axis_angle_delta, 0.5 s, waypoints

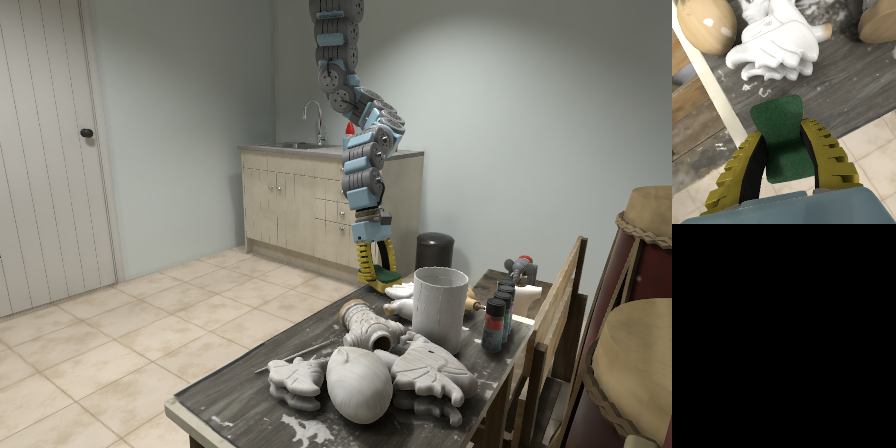R 249 -451 781, 22 -26 -94, -76 -64 0, 42. Base. Camera 187 -1357 1150, -5 96 -26, 100 5 2

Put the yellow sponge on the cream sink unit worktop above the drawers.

position: 4.7 -0.1 8.0; rotation: 0.06 0.02 -1.00 7.4; gripper: 3.9
base: 0.0 0.0 0.0
